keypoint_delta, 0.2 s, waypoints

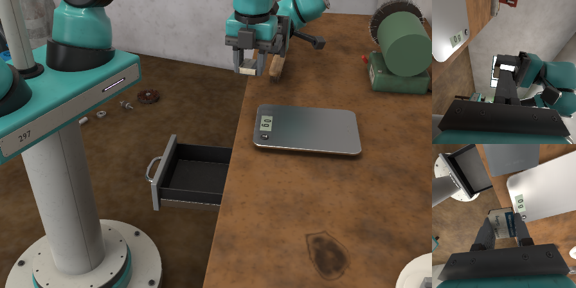R 70 427 886, 0 100 0, 95 0 -31, 37. L 120 418 965, -29 1 -96, 0 -100 -1, 0. Camera 1365, 0 58 82, 100 0 0

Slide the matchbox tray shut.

R467505535505500498495500501 L496477546502460500502540500
